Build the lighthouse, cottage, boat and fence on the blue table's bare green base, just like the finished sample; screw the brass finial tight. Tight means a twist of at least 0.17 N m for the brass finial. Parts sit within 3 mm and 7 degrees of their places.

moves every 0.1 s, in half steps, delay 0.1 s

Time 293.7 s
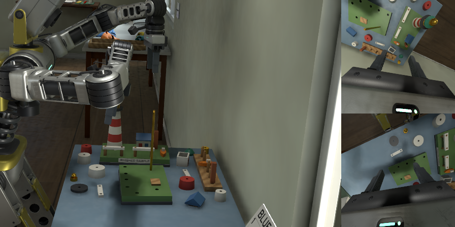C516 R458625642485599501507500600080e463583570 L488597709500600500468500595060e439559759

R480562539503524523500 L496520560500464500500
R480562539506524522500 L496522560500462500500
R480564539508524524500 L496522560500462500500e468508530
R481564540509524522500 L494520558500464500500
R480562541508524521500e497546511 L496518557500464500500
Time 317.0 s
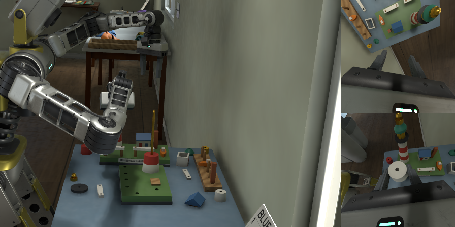C516 R458630688481562576597500524046e462613576 L486609741500600500414500551060e424567776

R580444474
R583450471
R583458468
R583476466
R576494467
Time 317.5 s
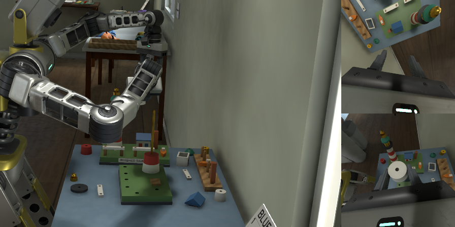C516 R478616681481561577597500524046e464606575 L486609741500600500414500551060e424567776

R550512476
R524524487
R508520494
R503508500
hold
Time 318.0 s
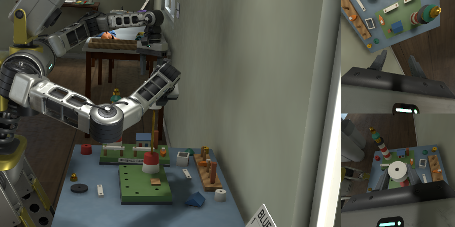C516 R492618674481561577597500524046e464606575 L486609741500600500414500551060e424567776

hold
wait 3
R500506500
R499512499
R499512499
R500510500
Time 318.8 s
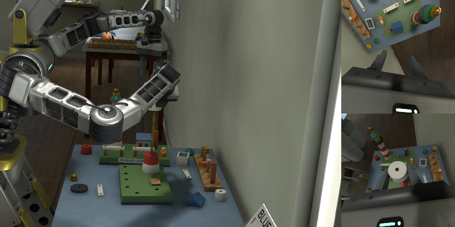C516 R492619674481562577597500524046e463607575 L486609741500600500414500551060e424567776

R500510500
R500510500
R500506500
hold
hold
